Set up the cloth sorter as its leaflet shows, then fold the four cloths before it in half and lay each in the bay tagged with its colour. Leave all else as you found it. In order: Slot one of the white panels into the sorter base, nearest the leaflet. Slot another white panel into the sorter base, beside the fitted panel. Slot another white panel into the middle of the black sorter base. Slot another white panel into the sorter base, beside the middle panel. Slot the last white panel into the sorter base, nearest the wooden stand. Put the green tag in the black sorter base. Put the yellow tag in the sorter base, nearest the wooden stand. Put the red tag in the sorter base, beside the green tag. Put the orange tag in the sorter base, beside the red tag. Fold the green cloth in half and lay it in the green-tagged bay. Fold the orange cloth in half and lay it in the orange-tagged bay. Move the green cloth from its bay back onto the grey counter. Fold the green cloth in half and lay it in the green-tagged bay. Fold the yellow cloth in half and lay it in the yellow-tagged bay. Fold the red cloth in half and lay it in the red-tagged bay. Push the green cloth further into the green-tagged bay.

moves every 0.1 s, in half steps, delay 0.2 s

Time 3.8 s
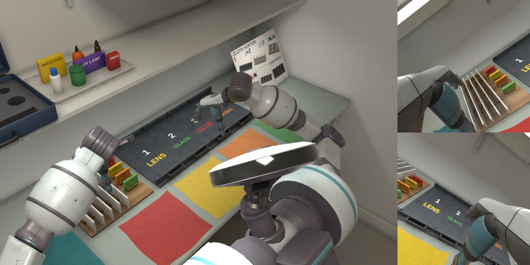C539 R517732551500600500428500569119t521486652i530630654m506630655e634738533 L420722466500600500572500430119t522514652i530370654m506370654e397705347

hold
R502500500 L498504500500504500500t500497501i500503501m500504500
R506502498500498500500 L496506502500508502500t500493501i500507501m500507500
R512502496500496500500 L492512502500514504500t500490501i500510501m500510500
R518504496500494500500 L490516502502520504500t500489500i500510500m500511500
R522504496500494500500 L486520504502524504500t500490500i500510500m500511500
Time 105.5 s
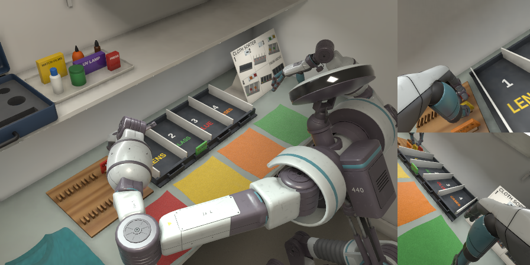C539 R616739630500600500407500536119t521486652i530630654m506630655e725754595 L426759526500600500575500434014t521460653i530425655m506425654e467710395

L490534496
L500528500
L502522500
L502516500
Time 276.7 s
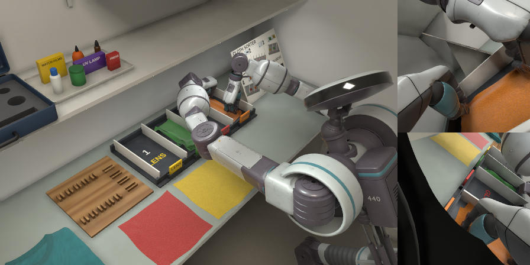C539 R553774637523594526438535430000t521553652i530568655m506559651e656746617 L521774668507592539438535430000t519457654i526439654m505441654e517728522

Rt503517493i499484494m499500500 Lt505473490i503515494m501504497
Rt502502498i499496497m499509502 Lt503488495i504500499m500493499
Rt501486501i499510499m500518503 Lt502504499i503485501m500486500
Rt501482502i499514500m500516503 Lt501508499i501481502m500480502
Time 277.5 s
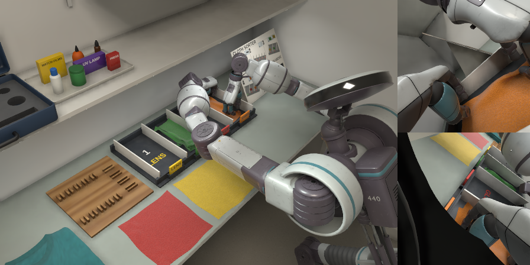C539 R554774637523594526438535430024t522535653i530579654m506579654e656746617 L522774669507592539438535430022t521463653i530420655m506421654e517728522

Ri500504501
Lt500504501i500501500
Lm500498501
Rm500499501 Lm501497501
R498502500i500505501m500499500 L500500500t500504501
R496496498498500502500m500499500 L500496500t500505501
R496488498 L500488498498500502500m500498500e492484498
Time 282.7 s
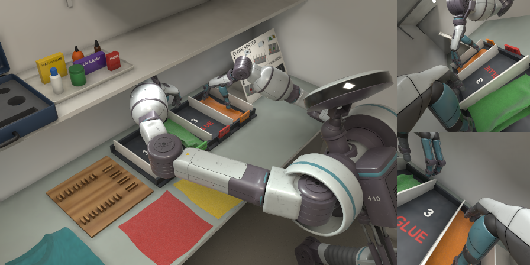C539 R529764640500600500420500560119t521487652i530629654m506630655e656754614 L470754607495599511434505425074t521489653i530395655m505395655e479708477

hold
hold
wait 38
Re506486508
Re516464516
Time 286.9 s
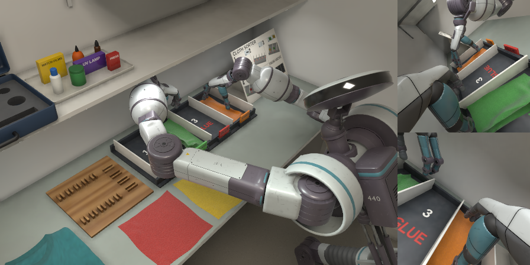C539 R529764640500600500421500561119t521487652i530629654m506630655e655755614 L470754607496599510434505425074t521489653i530395655m505395655e479708477

Re524448522
R500498502e524442522
Re522444520
Re522440520
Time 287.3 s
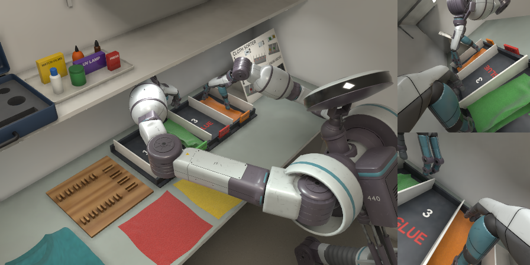C539 R529764640500600500421500562119t521487652i530629654m506630655e658748617 L470754607495599510434505425074t521489653i530395655m505395655e479708477

Re520442518
Re518446514
Re516446512
Re514444512
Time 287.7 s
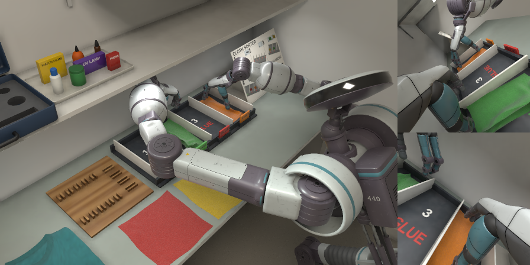C539 R529764640500600501421500561119t521487652i530629654m506630655e662736621 L470754607496599510434505425074t521489653i530395655m505395655e479708477

Re512446510
Re510446508
Re508456506
hold
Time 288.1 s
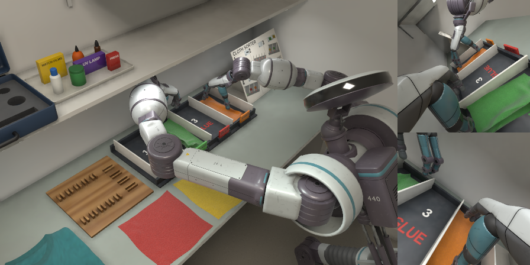C539 R529764640500600500421500561119t521487652i530629654m506630655e665724623 L470754607496599510434505425074t521489653i530395655m505395655e479708477

hold
R500500500
hold
hold
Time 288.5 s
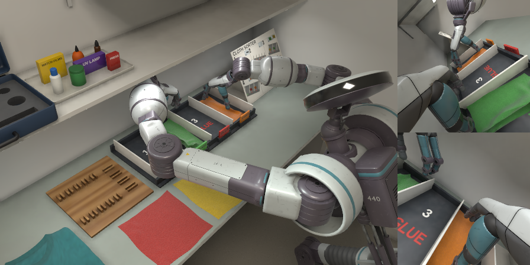C539 R529764640500600500421500561119t521487652i530629654m506630655e666719624 L470754607496599510434505425074t521489653i530395655m505395655e479708477

hold
R500504500
R500508500
R500514500
R500518500
R500522500
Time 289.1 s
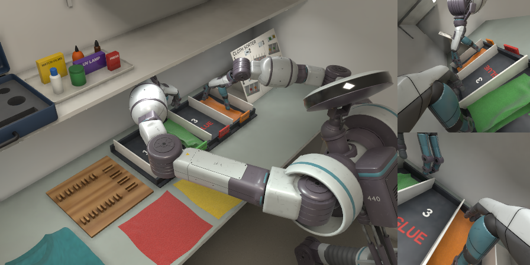C539 R529765640500600500421500561119t521487652i530629654m506630655e666719624 L470754607495599510434505425074t521489653i530395655m505395655e479708477

R500526500
R500528500502500502500
R500526500
R502522500
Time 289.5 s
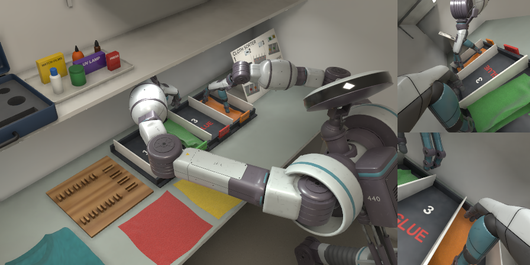C539 R529770640500600500421500561119t521487652i530629654m506630655e666721624 L470754607496599510434505425074t521489653i530395655m505395655e479708477

R500520500
R500516500
R500510500
R500506500
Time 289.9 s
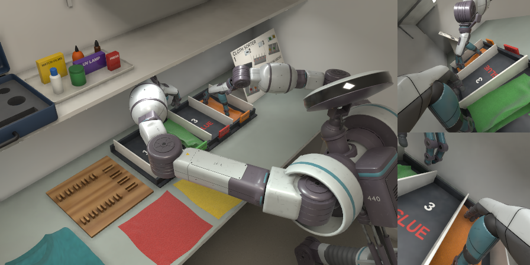C539 R529775640499600501421499561119t521487652i530629654m506630655e667724623 L470754607495599510434505425074t521489653i530395655m505395655e479708477

R500502500
hold
hold
hold
hold
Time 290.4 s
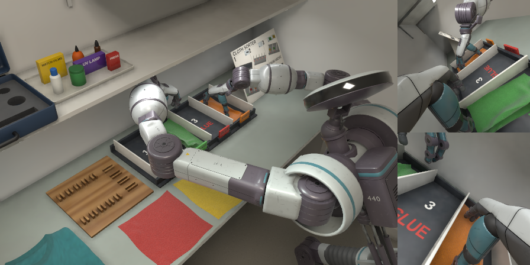C539 R529776640499600501421499561119t521487652i530629654m506630655e667724623 L470754607496599510434505425074t521489653i530395655m505395655e479708477

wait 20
R500504500
R500506500e502496500
Re502496500
R500506500500500500500
hold
Rt501500500
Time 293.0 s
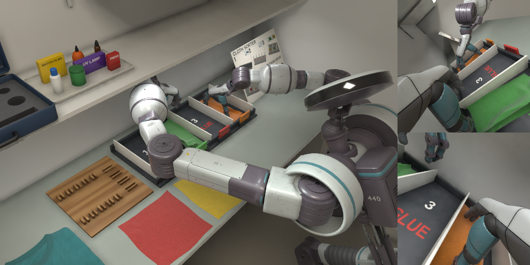C539 R529776640499600501421498561119t521486652i530629654m506630655e667724623 L470754607495599510434505425074t521489653i530395655m505395655e479708477

hold
hold
Rt501500500
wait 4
R500504500500500500500t501501500
Rt501502500
Rt502503500
Rt502505501m501500500
hold
hold
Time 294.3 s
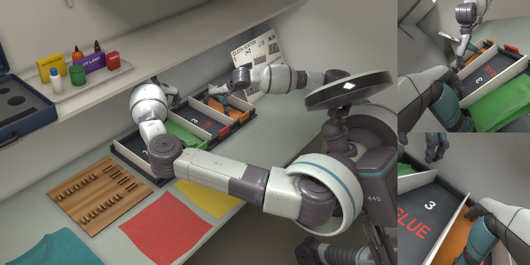C539 R529776640498600501421498561119t522487651i530629654m506630654e667724623 L470754607495599510434505425074t521489653i530395655m505395655e479708477

Rt500503501
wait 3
Rt499503500
Rt499502500m499500500
hold
Rt500502501
